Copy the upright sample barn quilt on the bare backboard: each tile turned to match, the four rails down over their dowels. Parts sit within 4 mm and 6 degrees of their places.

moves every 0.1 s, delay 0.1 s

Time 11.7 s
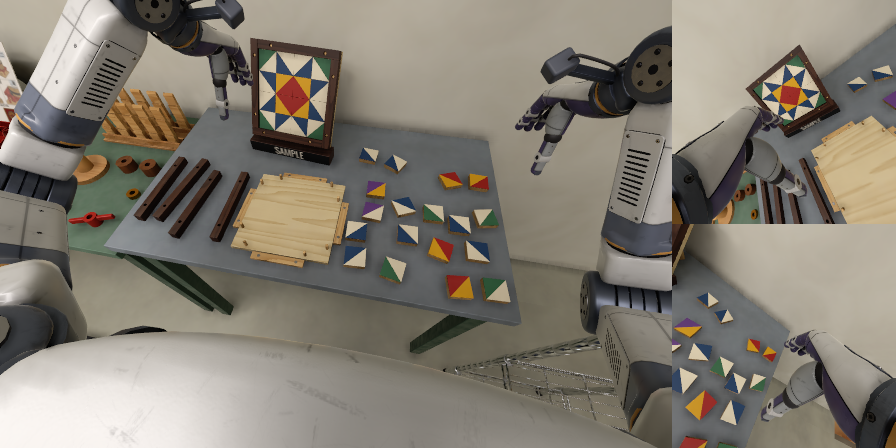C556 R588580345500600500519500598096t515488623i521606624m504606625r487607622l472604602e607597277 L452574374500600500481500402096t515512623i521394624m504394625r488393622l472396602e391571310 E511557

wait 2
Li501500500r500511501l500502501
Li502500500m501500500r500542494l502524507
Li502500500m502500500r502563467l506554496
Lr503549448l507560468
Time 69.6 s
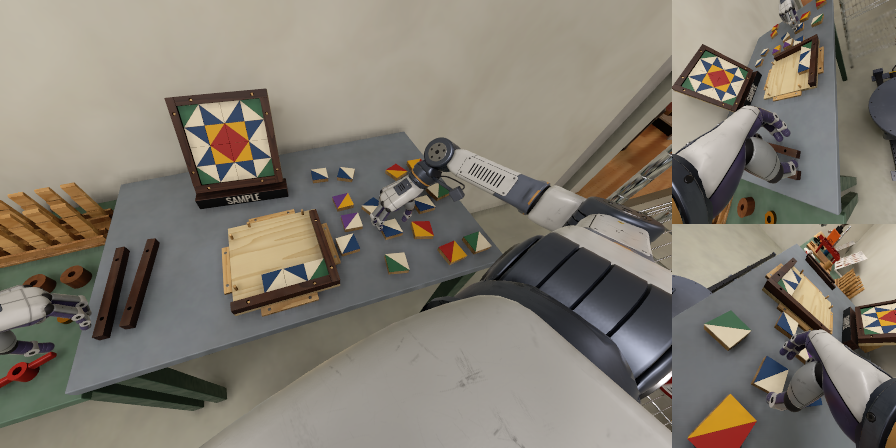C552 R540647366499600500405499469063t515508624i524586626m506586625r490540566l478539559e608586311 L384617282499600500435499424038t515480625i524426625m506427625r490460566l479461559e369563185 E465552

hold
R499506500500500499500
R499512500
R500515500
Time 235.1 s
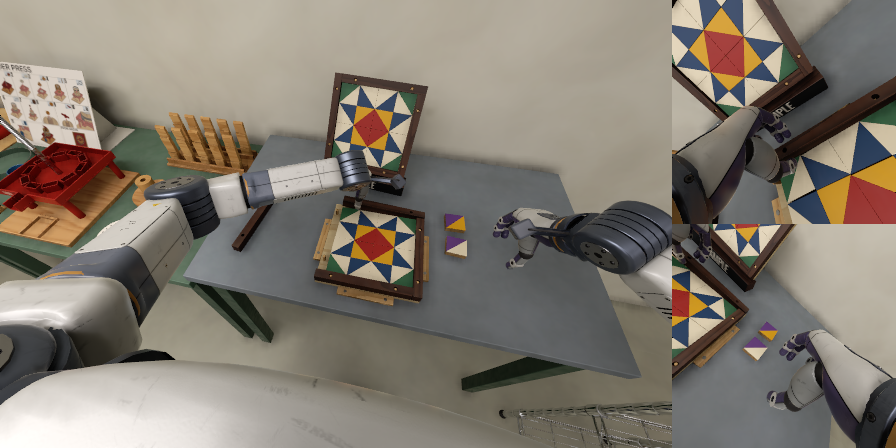C553 R590617323500600500513500599060t515509624i524585625m506585626r490540566l479539560e634584231 L518642379499600499478499403035t514478624i524427626m507428625r490459561l479460554e435587325 E512553

Ll500501504
Lr500500502l500500502
Li500501499r500500502
L500501500r500500502
L500503501501499499500
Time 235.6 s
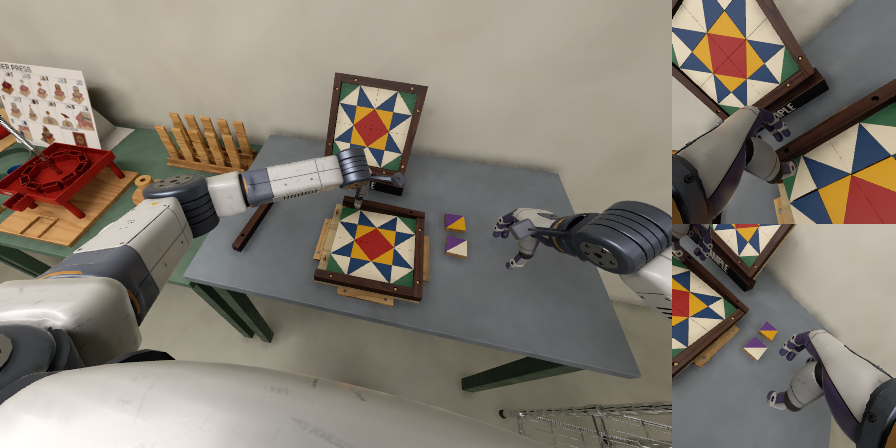C553 R590617323500600500513501599060t515509624i524585625m506585626r490540566l479539560e634584231 L518641379499600499478499403038t514479624i523427626m506427625r490459564l479461559e435586325 E512553

L500506501r500501501
L500509501r500501501
L500510500
L500508499
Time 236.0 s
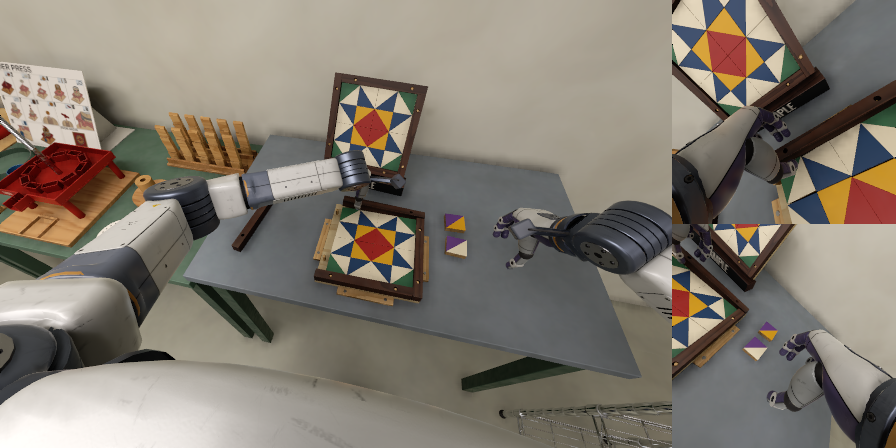C553 R590617323500600500513501599060t515509624i524585625m506585626r490540566l479539560e634584231 L518642380500600500478500402037t514479624i523427625m506427625r490460566l479461560e435588325 E512553

L500505500t501496500i500504500m500505500
L501503500
Lt500496500m500505500
Lt500497500i500503500m500505500
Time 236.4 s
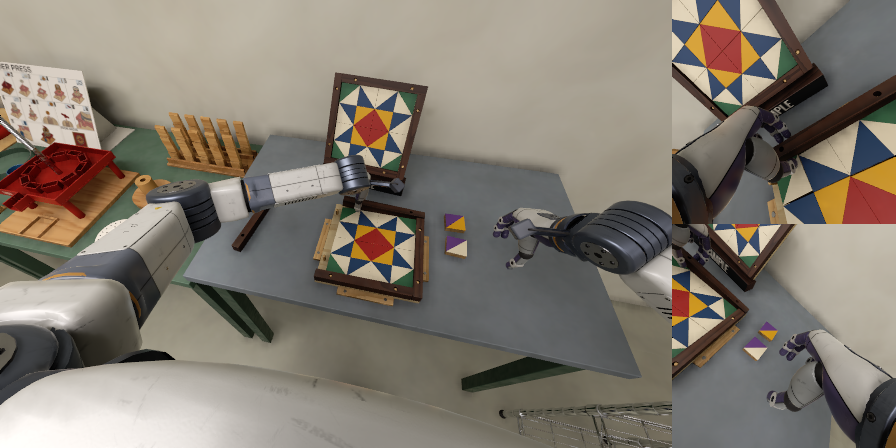C553 R590617323500600500513501599060t515509624i524585625m506585626r490540566l479539560e634584231 L518645379500600500478500402031t515476624i523430625m506430625r490460566l479461560e435589324 E512553

Lt500497500i500503500m500505500
Lt500497500i500503500m500505500
Lt500496500i500503500m501500500
Lt500496500i500503500
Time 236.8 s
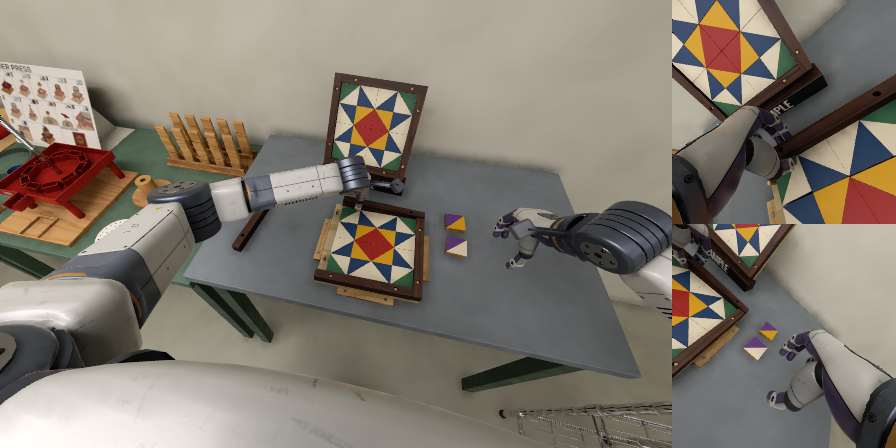C553 R590617323500600500513501599060t515509624i524585625m506585626r490540566l479539560e634584231 L518645379500600500478500402024t515473624i523434625m506435626r490460566l479461560e435589324 E512553

Lt500496500i500503500m500499499
Lt500496500i500499500
Lt500497499i500501500m499503499
Lt501493498i499504499m500505499r500499498l500500498
Lt501489496i499507498m500507498r500500497l501500497
Lr500500497
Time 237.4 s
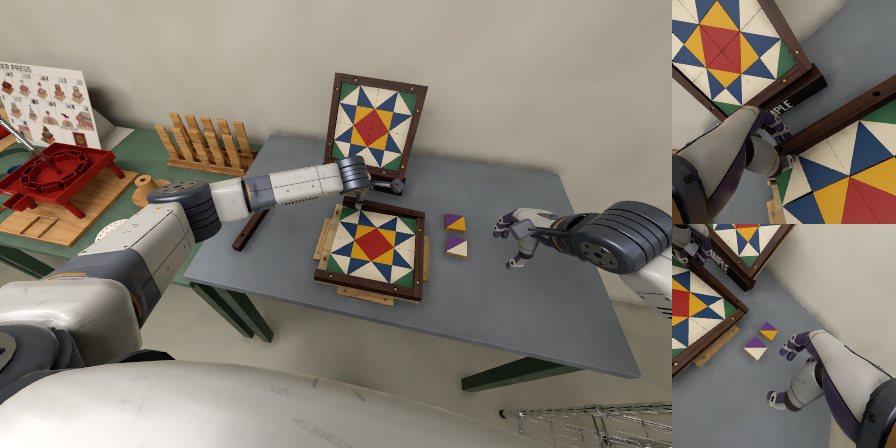C553 R590617323500600500513501599060t515509624i524585625m506585626r490540566l479539560e634584231 L518645379500600500478500402019t515469624i524435625m506435625r490460565l479461559e435589324 E512553

Lt501489497m499507498r500500497l501499497
Lr500500497
L499499499r500500497l500500498
L499499498m500506498r500500497l500500498
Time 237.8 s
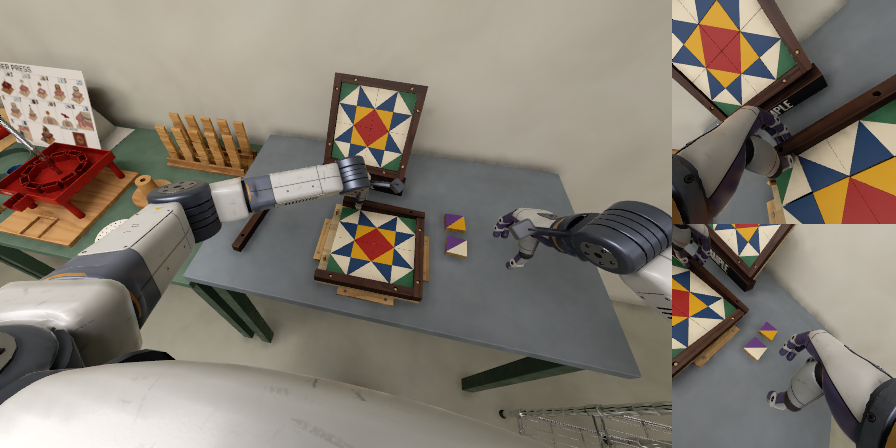C553 R590617323500600499513501599060t515509624i524585625m506585626r490540566l479539560e634584231 L518645379500600500478500402018t515469624i523436625m506436625r490460561l479460555e435589324 E512553

L499499498503500500500
L499499499505500499500r500499497l500499498
L499500499506500498500
L500500500505500498500
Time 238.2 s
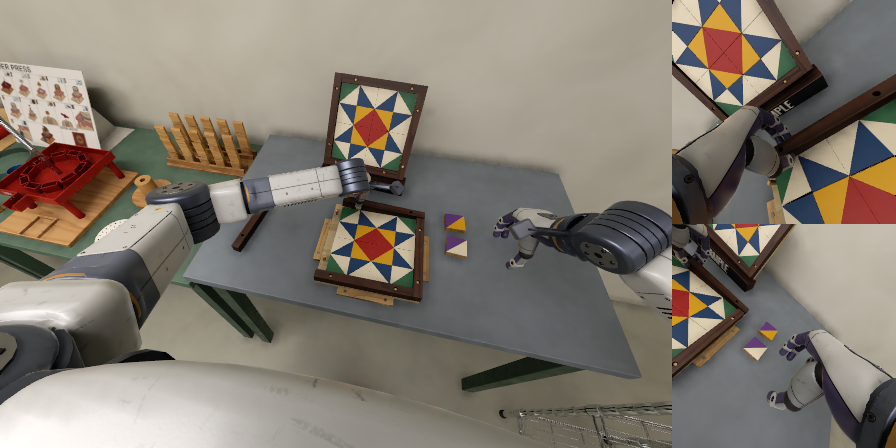C553 R590617322500600499513501599060t515509624i524585625m506585626r490540566l479539560e634584231 L518645379501600503478503402018t515468624i523436625m506436625r491460558l479460553e434589324 E512553

L500502500504500499500r499499499l500499499
L500502501
L500504501499500501500
L500505501498500501500r500498499
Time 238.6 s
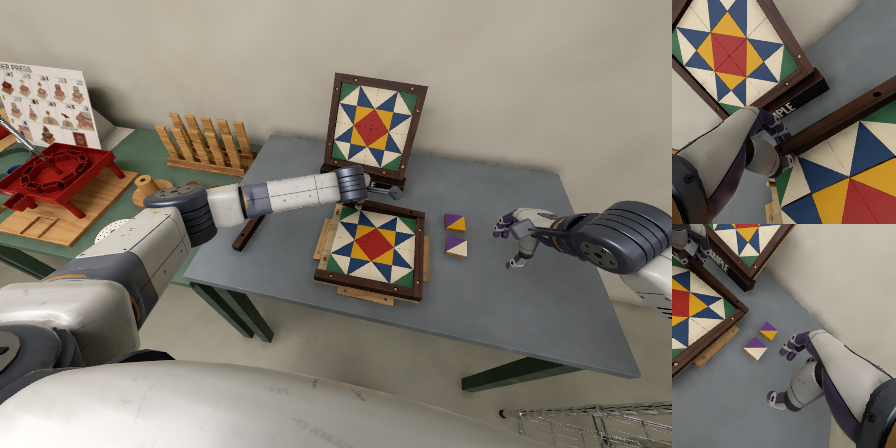C553 R590617323500600500513500599060t515509624i524585625m506585626r490540566l479539560e634584231 L518645379502600509478509403018t515468624i523436625m506436625r490458556l478458551e433591323 E512553

L500505501496500501500
L500504501495500501500
L500504501495500501500e504496503
L500504501495500501500e503495503
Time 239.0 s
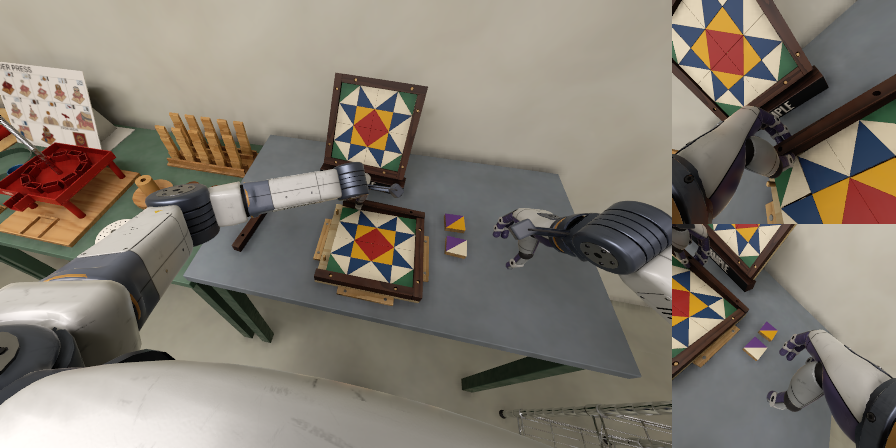C553 R590617323500600500513500599060t515509624i524585625m506585626r490540566l479539560e634584232 L518645380501600505478505403017t515468624i523436625m506436625r490457556l478458551e434590324 E512553

hold
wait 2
L500501501500500500500
hold
hold
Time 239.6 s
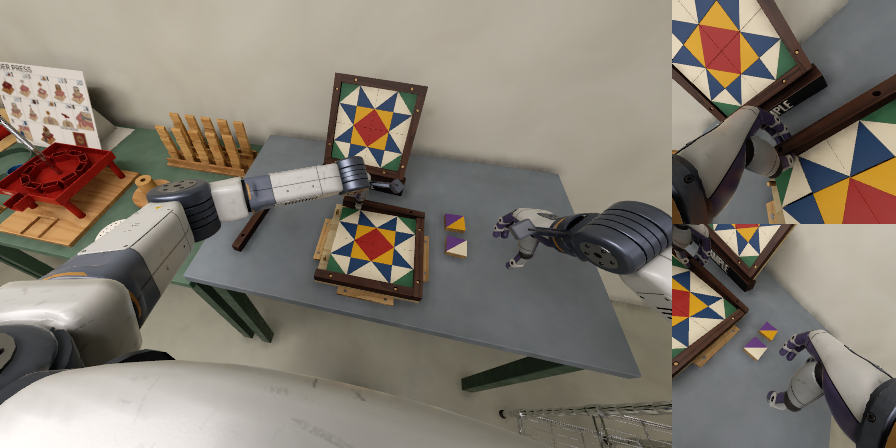C553 R590617323500600500513500599060t515509624i524585625m506585626r490540566l479539560e634584231 L518645380501600501478501402018t515469624i523436625m506436625r490457556l478458551e435588325 E512553

hold
L500500500
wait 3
L500503500t500492498i500503500m500504499
L500505500499500501500t500498500i500501500m500501500
Lt500501500i500499500m500499500
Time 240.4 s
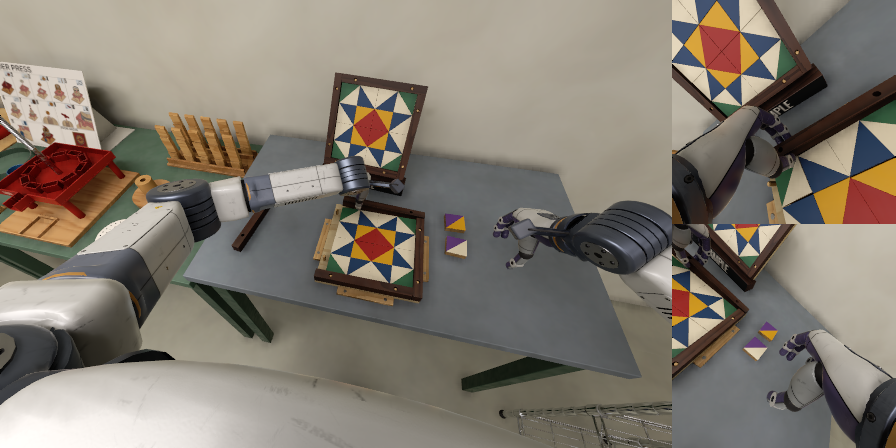C553 R590617323500600500513500599060t515509624i524585625m506585626r490540566l479539560e634584231 L518645380501600501478501402018t515469624i523436625m506436625r490457556l478458551e435588324 E512553

L500503500t500503500i500497500m500497500
L500496500t500504500i500495500m500495500
L500488499t500499500i500500499m500500499
L499484499t500507500i500494500m500494500r500502502l500501502
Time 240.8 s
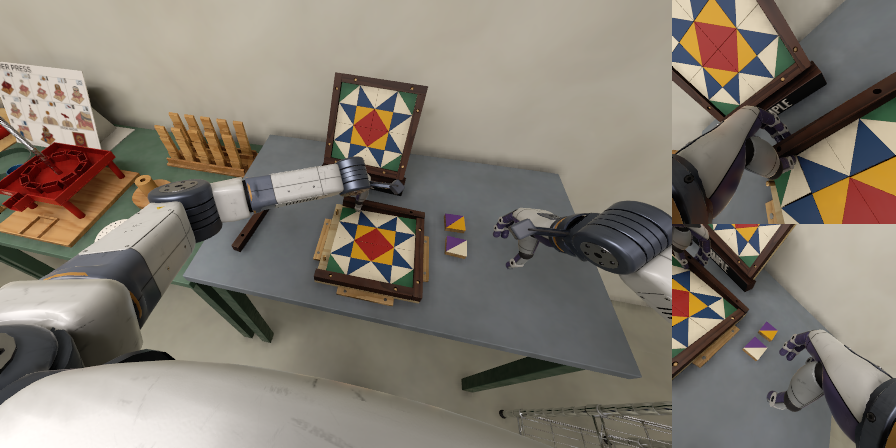C553 R590617322500600499513501599060t515509624i524585625m506585626r490540566l479539560e634584231 L518646379500600500478499402024t515472624i524433625m506433625r490457556l478458551e435588324 E512553

L499486499i500495500r500501504l500502503
L499491500i500495501r500502507l501502506
L500496500t500503500l500500504
Lr500500504l500500503
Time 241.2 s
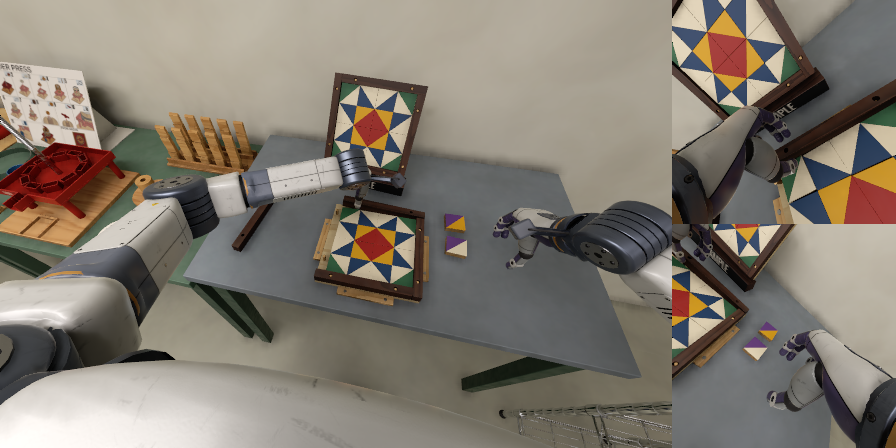C553 R590617323500600500513500599060t515509624i524585625m506585626r490540566l479539560e634584231 L518641379500600500478500402036t515478624i524428625m506427625r490459560l478460555e434587325 E512553

Lr500500502l500500502
Lr500500502
L500501500
L501503501r500501501l501500501
L501506501r500501501
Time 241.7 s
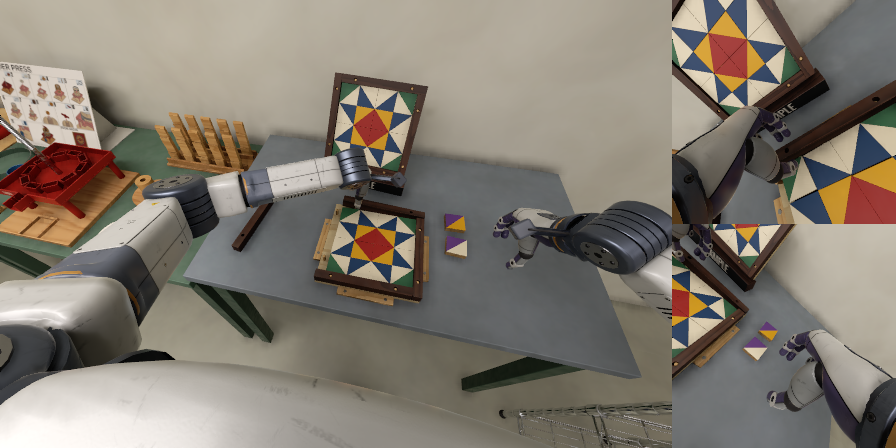C553 R590617323500600500513501599060t515509624i524585625m506585626r490540566l479539560e634584231 L518641379500600500478500402038t515480624i524427626m506427625r490459565l478460559e434587325 E512553

L500509500l500501501
L500510499
L500508500
L500505500t500495500i500505500m500505500
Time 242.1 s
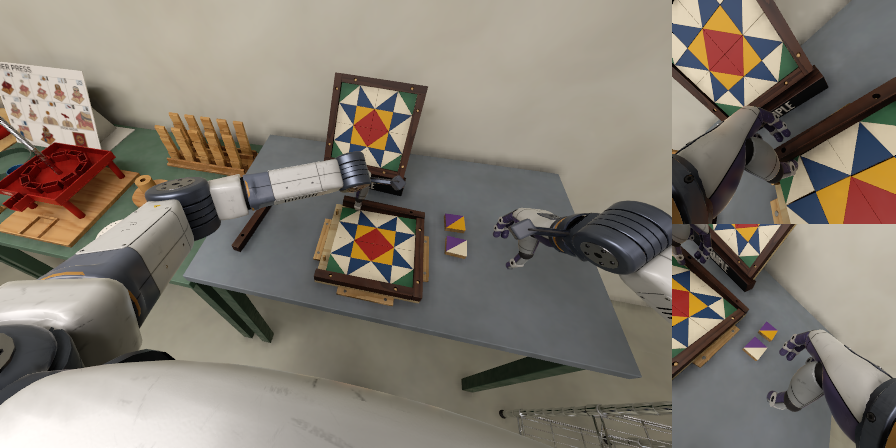C553 R590617323500600500513501599060t515509624i524585625m506585626r490540566l479539560e634584231 L518644379500600500478500402038t515480624i524427626m506427625r490460566l478461560e435588325 E512553

L500503500
Lt500495500i500506500m500505500
Lt500496500i500506500m500505500
Lt500496500i500506500m500505500
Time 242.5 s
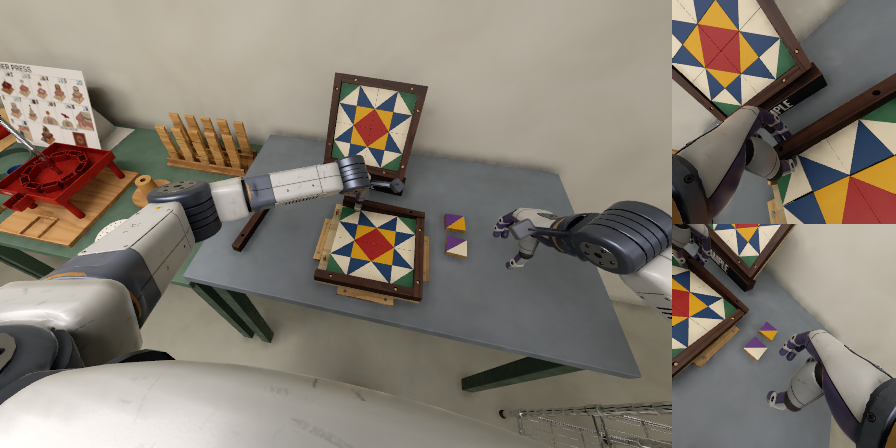C553 R590617323500600500513501599060t515509624i524585625m506585626r490540566l479539560e634584231 L518645379500600500478500402028t515475624i524432626m506432625r490460566l478461560e435589324 E512553

Lt500496500i500506500m500505500
Lt500496500i500501500m500501500
Lt500496500m500499499
Lt500497499i499505499m500503499
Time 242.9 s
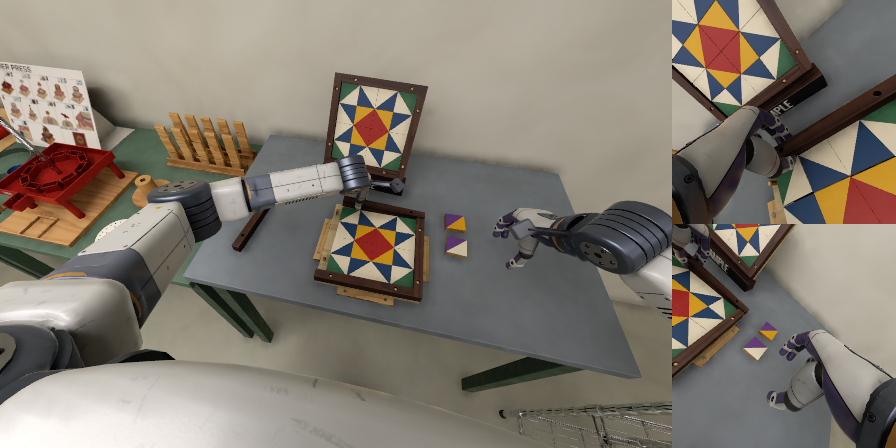C553 R590617322500600499513501599060t515509624i524585625m506585626r490540566l479539560e634584231 L518645379500600500478500402020t515471625i524436626m506436626r490460566l478461560e435589324 E512553

Lt501494498i499508498m500506498r500499498l501499498
Lt501489496i499511497m499509497r500500497
Lr500500497l501499497
Lr500500497
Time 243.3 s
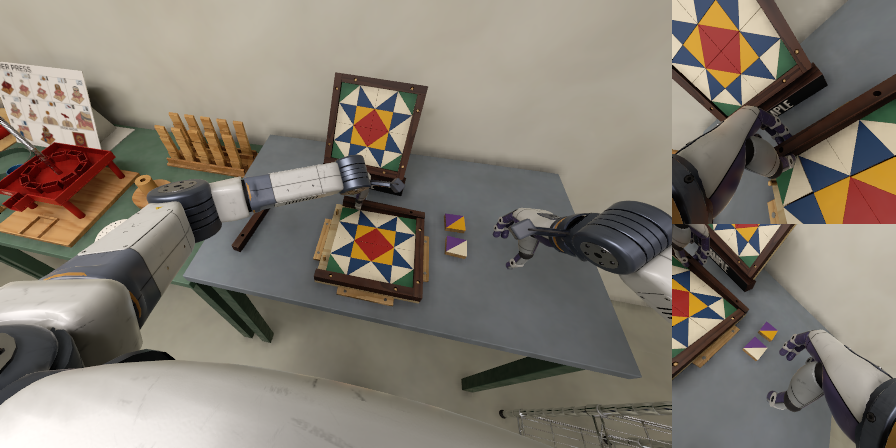C553 R590617322500600499513501599060t515509624i524585625m506585626r490540566l479539560e634584231 L518645379500600500478500402018t515470624i524437626m506437625r490460564l479460558e435589324 E512553

Lm500506498r500500497l500500498
Lr500500497l500500498
Lr500500497l500500498
hold
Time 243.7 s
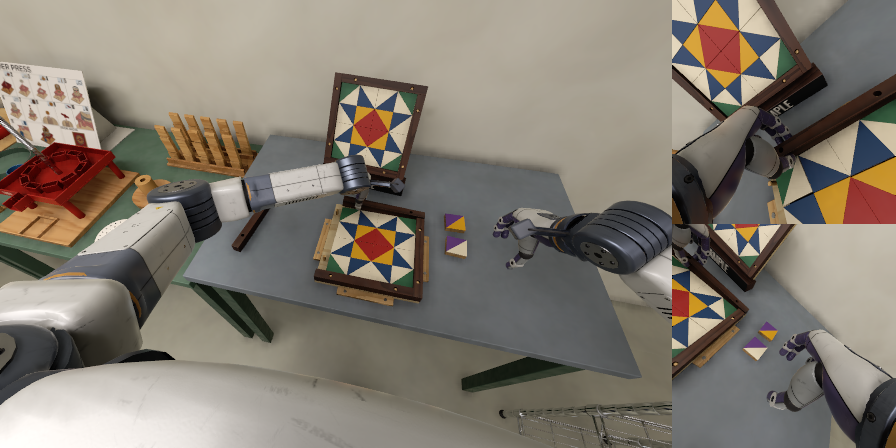C553 R590617322500600499513501599060t515509624i524585625m506585626r490540566l479539560e634584231 L518645379500600500478500402017t515470624i524437626m506437625r490460561l479460555e435589324 E512553

L500499497501499499500r500499497l500499498
L500499497503499499500
L500499498505500498500
L500499499506501498500r499499499l500499498
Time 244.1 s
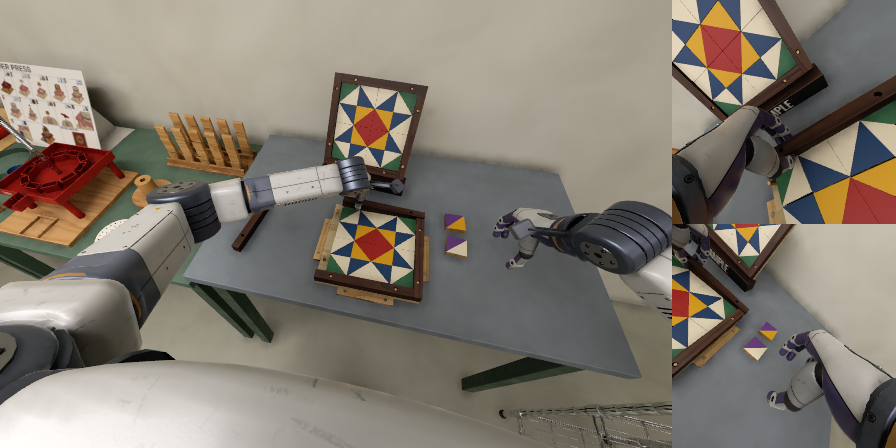C553 R590617322500600499513501599060t515509624i524585625m506585626r490540566l479539560e634584231 L518645379500600501479502402017t515469624i524437626m506437625r490459557l478459553e435589324 E512553

L500500499505500498500
L500501500503500499500
L500502500t501488497r500498499
L500504500500500501500
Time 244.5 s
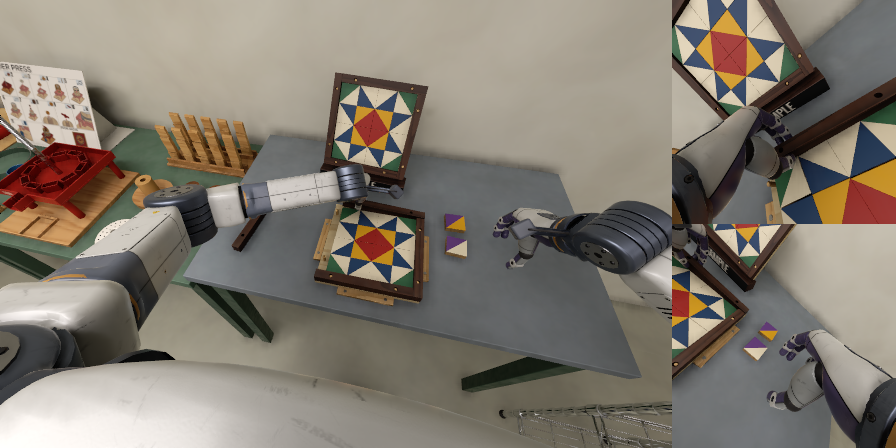C553 R590617323500600500513500599060t515509624i524585625m506585626r490540566l479539560e634584231 L518645379503600508479508403017t515470624i524438626m506437625r490458556l478458551e433590323 E512553

L500505500498500501500
L500505500497500501500
L500504501495500501500e503496503
L500504501495500501500e504496503
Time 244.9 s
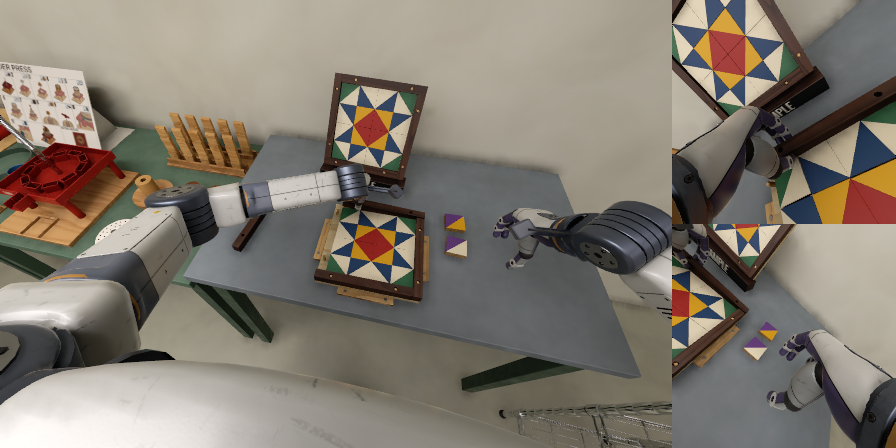C553 R590617323500600500513500599060t515509624i524585625m506585626r490540566l479539560e634584231 L518645380502600506479507403017t515470624i524438626m506437625r490457556l478458551e434590323 E512553

L500504500495500501500e504496503
L500504500
L500504500498500501500
hold
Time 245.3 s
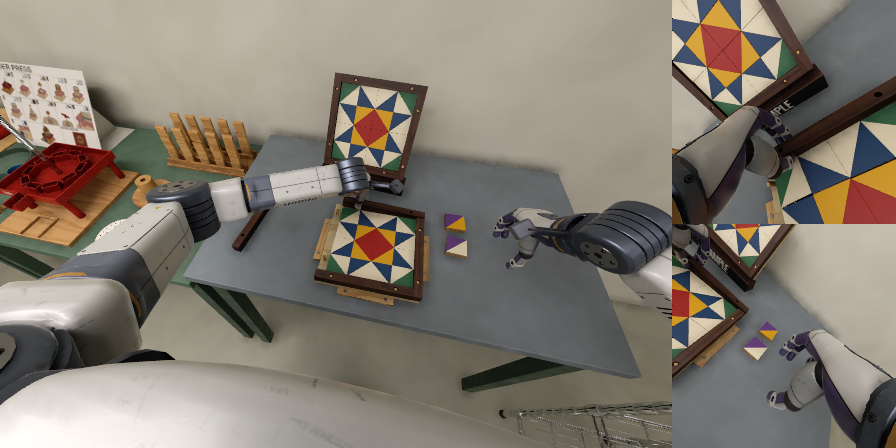C553 R590617323500600500513500599060t515509624i524585625m506585626r490540566l479539560e634584231 L518645380501600501479501402017t515470624i524438626m506438625r490457556l478458551e435588325 E512553

L500504499
hold
L500500501500500500500
hold
hold
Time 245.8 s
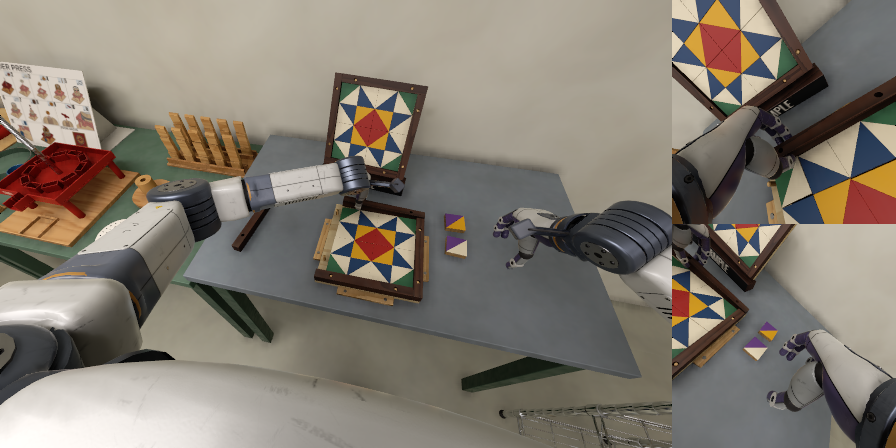C553 R590617323500600500513500599060t515509624i524585625m506585626r490540566l479539560e634584231 L518645380501600500479500402017t514470624i524438626m506438625r490457556l478458551e435588325 E512553

L500501500
hold
Lt502491498i499505498m500503499
L500503499499501501500t500497500i500502500m500501500
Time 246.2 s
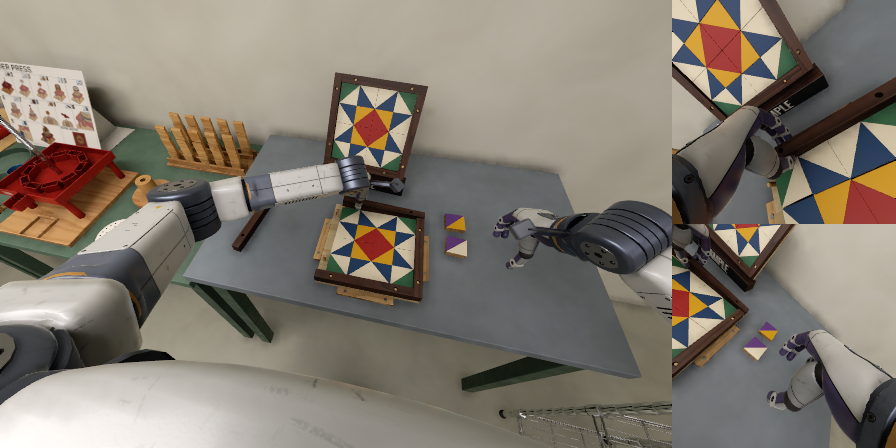C553 R590617323500600500513500599060t515509624i524585625m506585626r490540566l479539560e634584231 L518645380501600500479501402017t515471624i524438626m506438625r490457556l478458551e435588325 E512553

L500505499t500501500i500499500m500499500
Lt500503500i500497500m500497500
L500501499t500505500i500494500m500494500
L500490500t500506500i499492500m500494500r500501502l500501501
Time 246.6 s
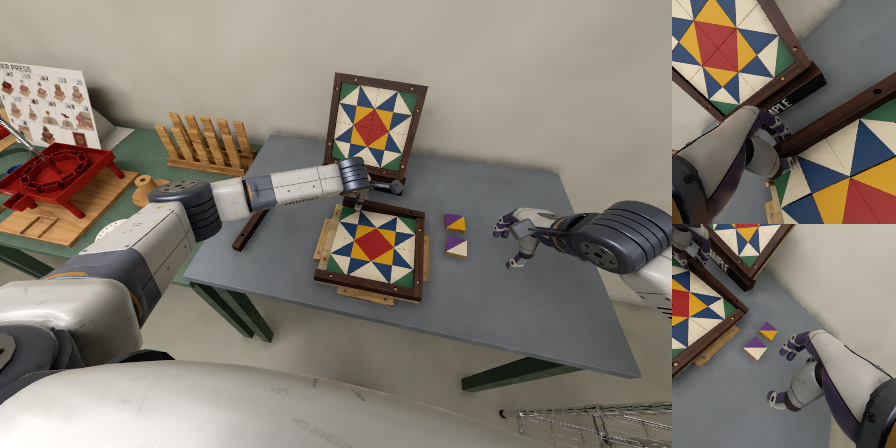C553 R590617323500600500513501599060t515509624i524585625m506585626r490540566l479539560e634584231 L518647380500600499478499402022t515473624i524436626m506435625r490457556l478458551e435588324 E512553

L500481500500499499500t500505500i500493500m500494500r500502506l501502505
L500479500499495498500t500515500i500484499m500484500r500502504l500502504
L499483500498489496500t501519500i500481499m500480500r500503504l501502504
L498487501498485495500m500484500r500502504l501502503
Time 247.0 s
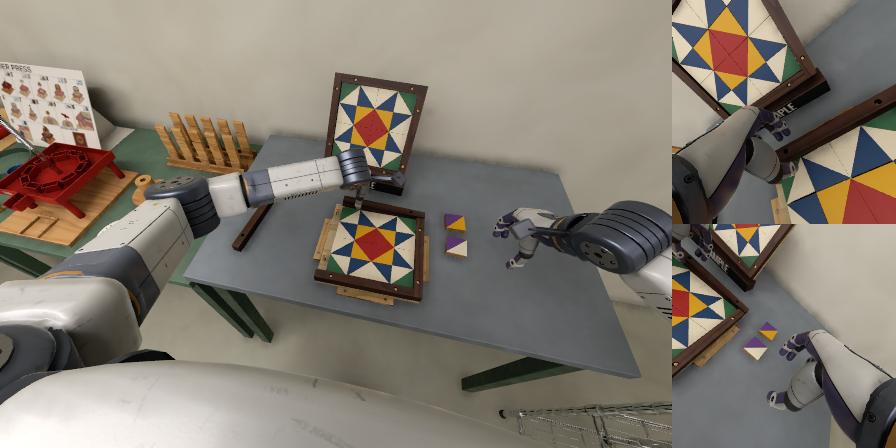C553 R590617323500600500513500599060t515509624i524585625m506585626r490540566l479539560e634584231 L518640380502600499482499402049t514485625i524421626m506421625r490459561l478460555e435587325 E512553

L498491501497482494500
L498493501496481493500t500503500i500498500l500500502
L497494501496481493500r500499502e504501500
L496493501495481494500
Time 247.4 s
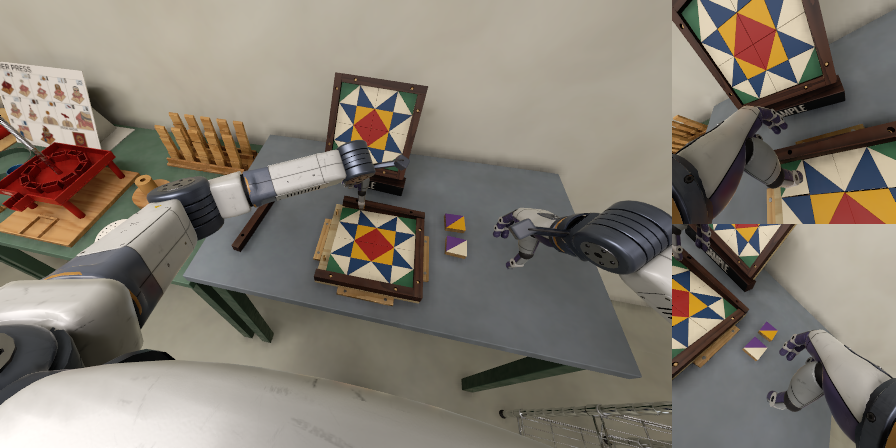C553 R590617323500600500513501599060t515509624i524585625m506585626r490540566l479539560e634584231 L518637380511599496506495400072t515497624i524410625m506410625r490461564l479462558e436588325 E512553

L495493502495481494500l500499501
L495494502494482494500
L494495502494482494500
L494495502493482495500
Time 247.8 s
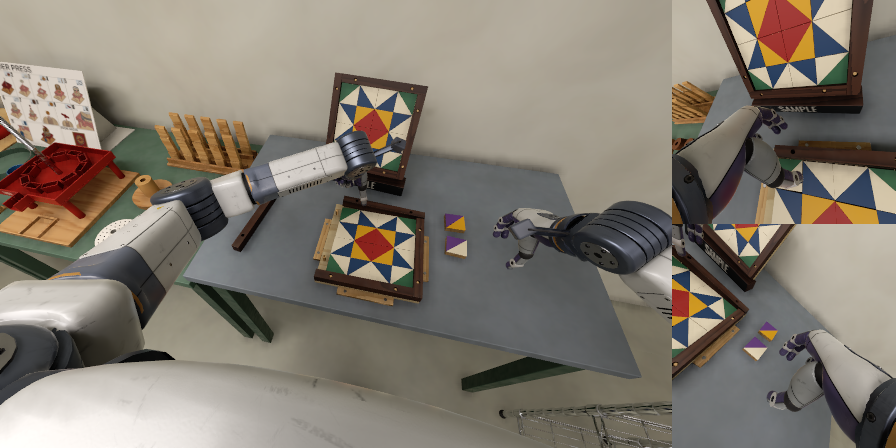C553 R590617323500600500513501599060t515509624i524585625m506585626r490540566l479539560e634584231 L516634380521598493530487406072t515497624i524410625m506410625r490460566l478461559e437588325 E512553

L493496502493482495500
L492498503493482495500
L492500503492482495500
L492502502491482495500e503500500
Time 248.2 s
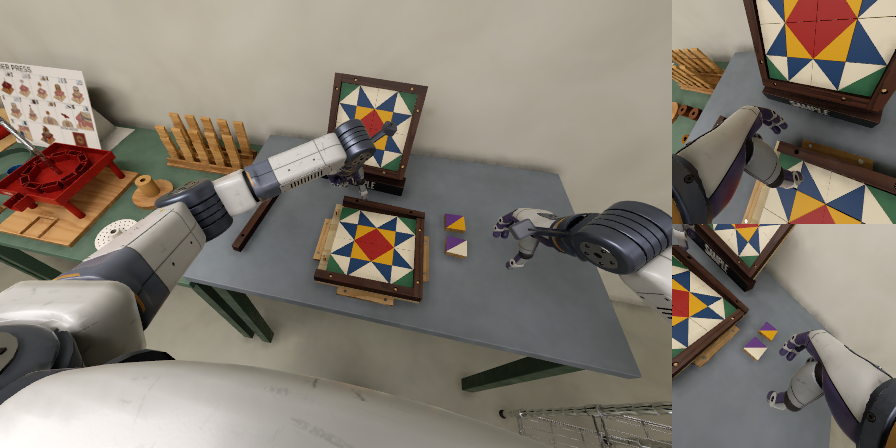C553 R590617323500600500513501599060t515509624i524585625m506585626r490540566l479539560e634584231 L514633381530595490550475417072t515497624i524410625m506410625r490460566l478461559e439589324 E512553

L493503502491482495500
L493504502491482495500
L494504502490482495500
L495505502490483495500
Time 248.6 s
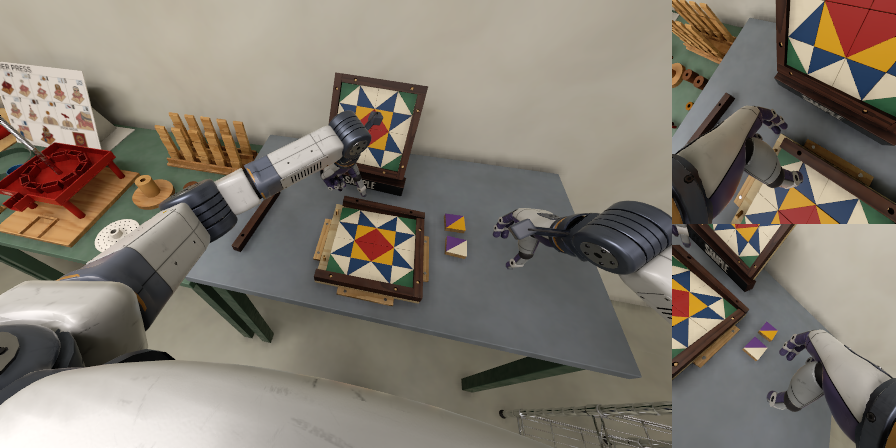C553 R590617323500600500513501599060t515509624i524585625m506585626r490540566l479539560e634584231 L511634382539591487567462436072t515497624i524410625m506410625r490460566l478461559e441590324 E512553

L495505502490484496500
L496506501490484496500
L497506501489484496500
L498509501489485496500
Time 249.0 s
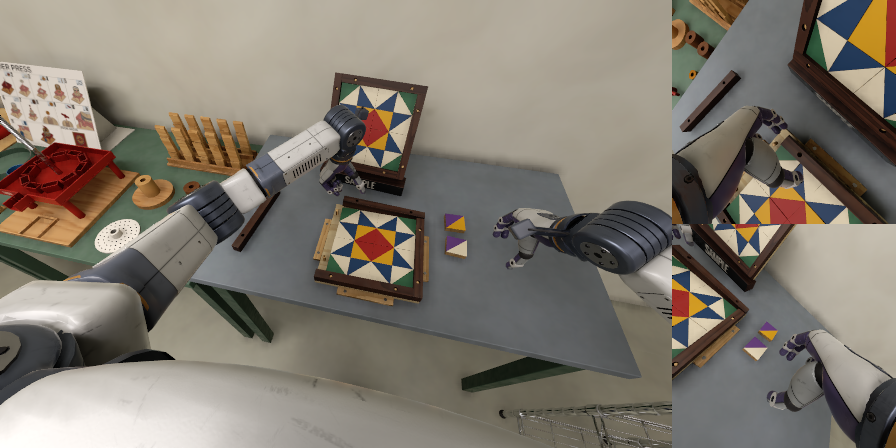C553 R590617323500600500513501599060t515509624i524585625m506585626r490540566l479539560e634584231 L510636382548586484576450458072t515497624i524410625m506410625r490460566l478461559e444591324 E512553

L499511501491488497500
L500515500495493498500
L499517500
L499512500
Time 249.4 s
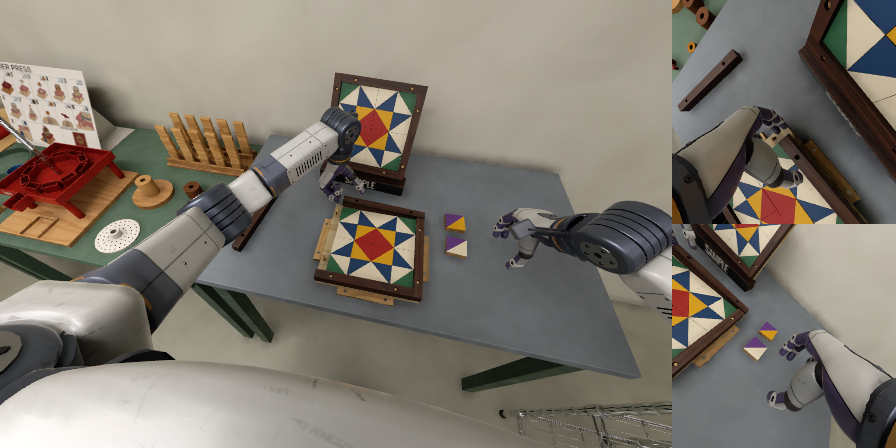C553 R590617323500600499513501599060t515509624i524585625m506585626r490540566l479539560e634584231 L510640382554583483579444474072t515497624i524410625m506410625r490460566l478461559e447592323 E512553

L500505500500500500500
hold
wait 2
L501501500
L503503499
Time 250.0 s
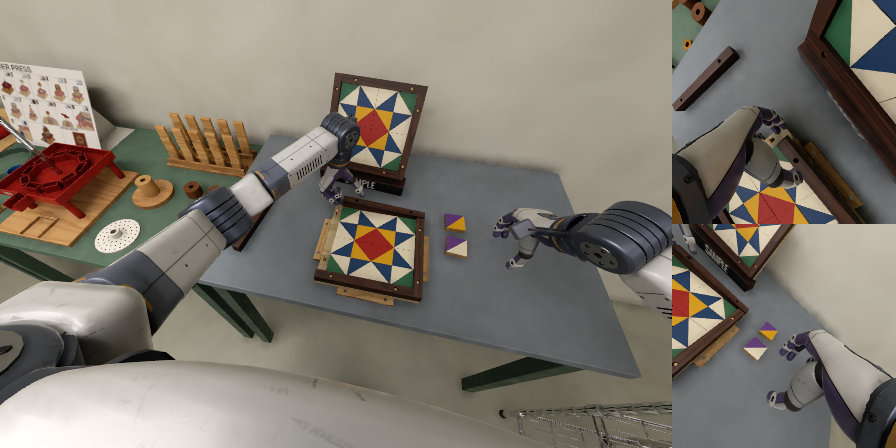C553 R590617323500600500513501599060t515509624i524585625m506585626r490540566l479539560e634584231 L510642382554583483579444475072t515497624i524410625m506410625r490460566l478461559e447593323 E512553

L504504499
L505504499
L504504499
L505503499
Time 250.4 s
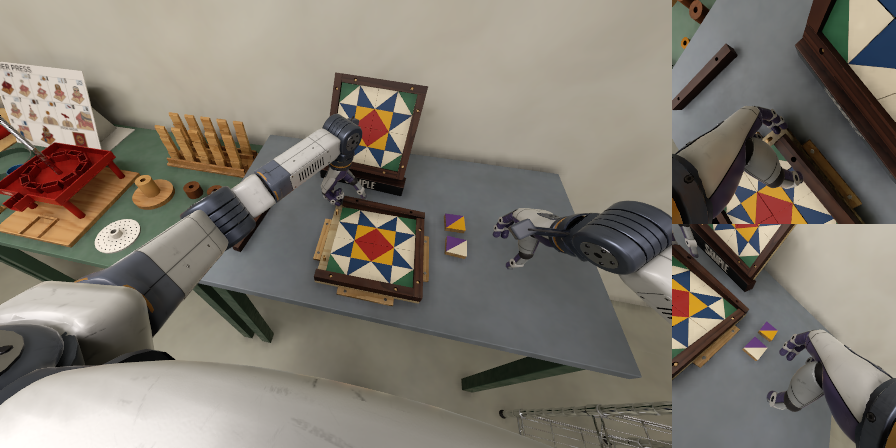C553 R590617323500600499513501599060t515509624i524585625m506585626r490540566l479539560e634584231 L511644382554583483578444474072t515497624i524410625m506410625r490460566l478461559e449593323 E512553

L505503498
L505501498
L504501498
L502500498
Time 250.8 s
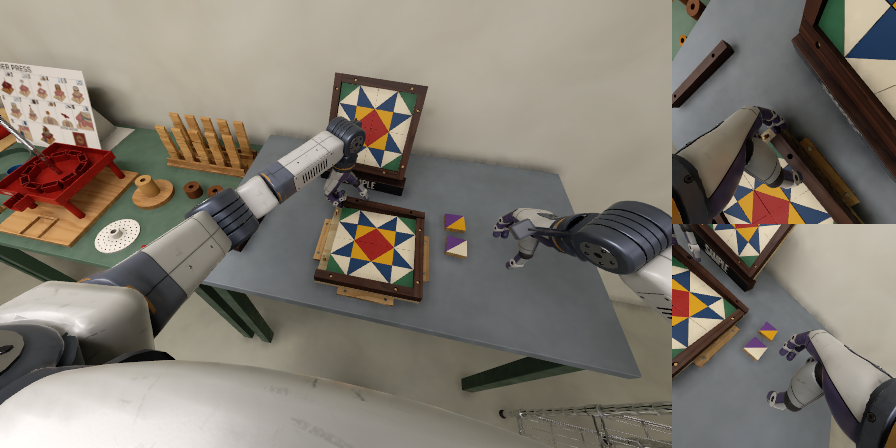C553 R590617323500600499513501599060t515509624i524585625m506585626r490540566l479539560e634584231 L513645381554583483579444475072t515497624i524410625m506410625r490460566l478461559e450593322 E512553

L500500497
L499500496
L499500496
hold
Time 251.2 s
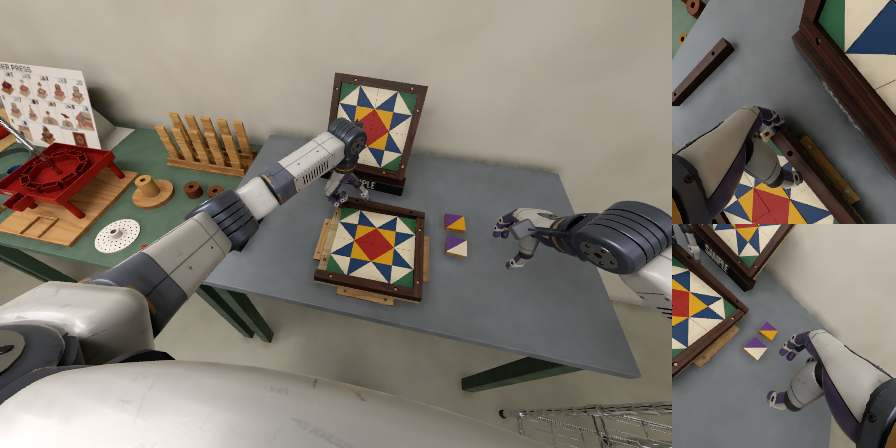C553 R590617323500600500513501599060t515509624i524585625m506585626r490540566l479539560e634584231 L513645380554583483579444475072t515497624i524410625m506410625r490460566l478461559e450594322 E512553

hold
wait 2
L500501499
L500501497
hold
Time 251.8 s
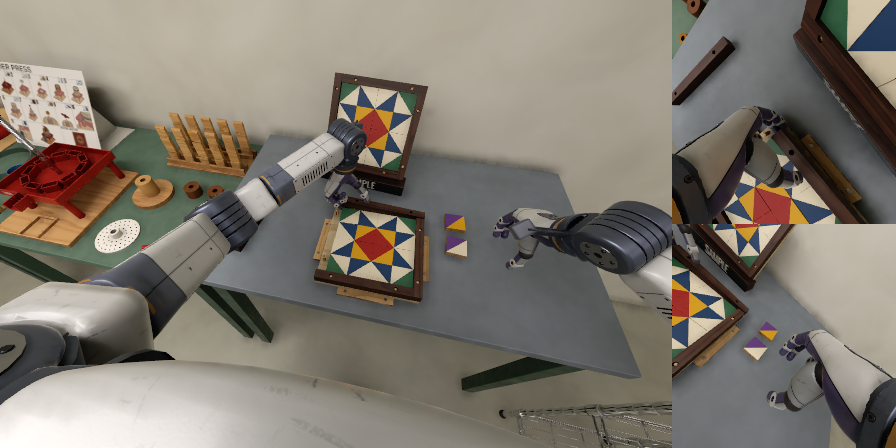C553 R590617323500600499513501599060t515509624i524585625m506585626r490540566l479539560e634584231 L513645380554583483579444474072t515497624i524410625m507410625r490460566l478461559e449594322 E512553

L500500497
Lm499500500e497498501
hold
Li500500501
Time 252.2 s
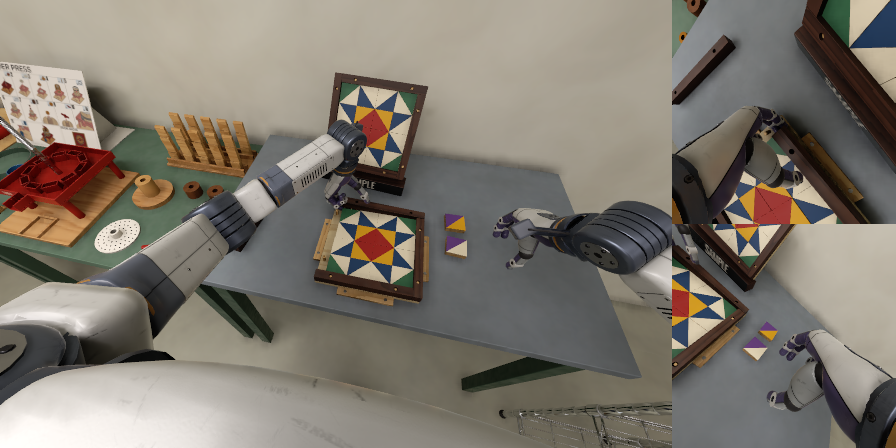C553 R590617322500600499513501599060t515509624i524585625m506585626r490540566l479539560e634584231 L513645379554583483579444474072t515497624i524410625m507409625r490460566l478461559e449595321 E512553

hold
Lm498501500
L499500500
L499500501i499501500
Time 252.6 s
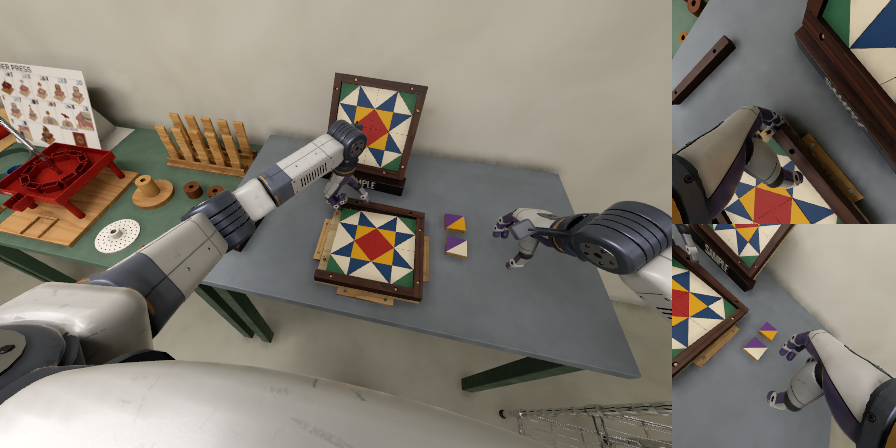C553 R590617323500600499513501599060t515509624i524585625m506585626r490540566l479539560e634584231 L513645379554583483579444474073t515497624i524409626m506409625r490460566l478461559e448594322 E512553

L498500503
L497500503
L496499503i500500499m501500500
L495499503
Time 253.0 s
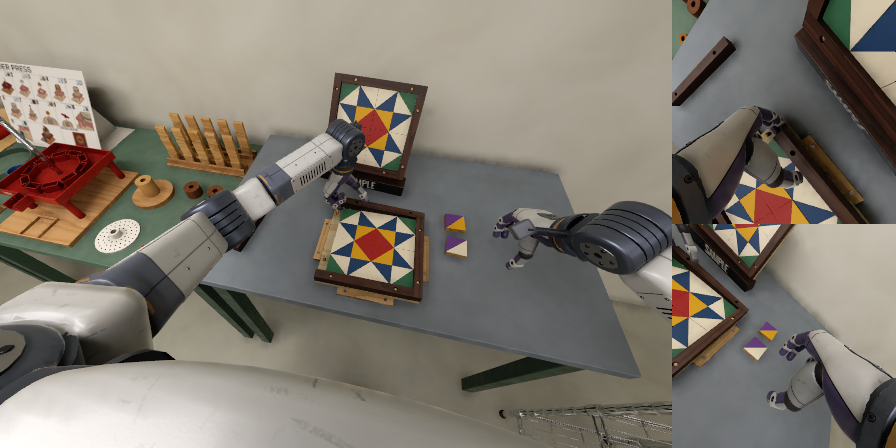C553 R590617323500600499513501599060t515509624i524585625m506585626r490540566l479539560e634584231 L512645380554583483579444474072t515497624i523410626m505410625r490460566l478461559e448594322 E512553

L493497503
L491495503
L491491502
L492488502
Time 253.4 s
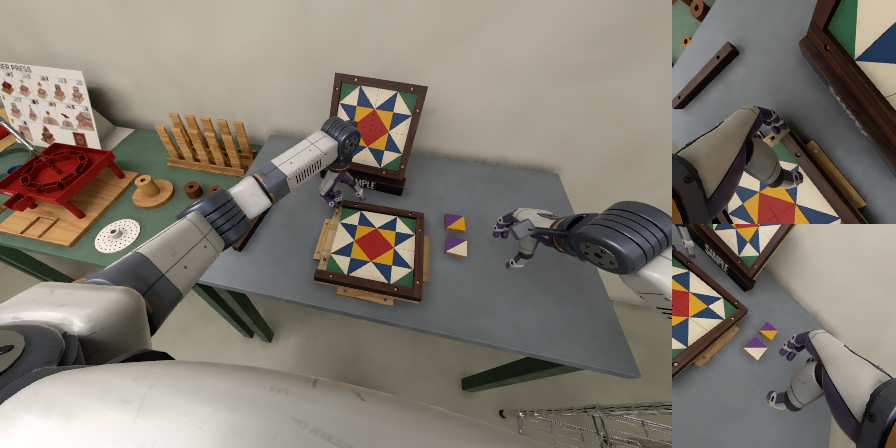C553 R590617323500600500513501599060t515509624i524585625m506585626r490540566l479539560e634584231 L509644381554583483579444475072t515497624i523410625m506410625r490460566l478461559e446594322 E512553

L495490501
hold
L500499500
hold
